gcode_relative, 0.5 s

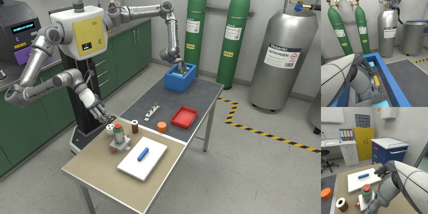R 602 -299 231, 26 46 -85, 87 -50 0, 104, tips 9 -10 133, 25 112 135, 7 113 135, -11 113 131. L 547 501 106, 48 11 -87, 22 -97 0, 19, tips 14 -25 134, 17 -71 135, 7 -49 67, -11 -46 60. Base. Camera 1392 -816 937, -51 62 -60, 77 64 0

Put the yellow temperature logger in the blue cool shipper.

T1 G91 G1 X-0.2 Y-0.3 Z0.1
T2 G91 G1 X-0.5 Y0.3 Z0.8 A0.0 B0.0 C0.0 S21.4
T2 M100 (thumb) -1.0 21.7 5.0
T2 M100 (index) -2.7 -21.0 6.2
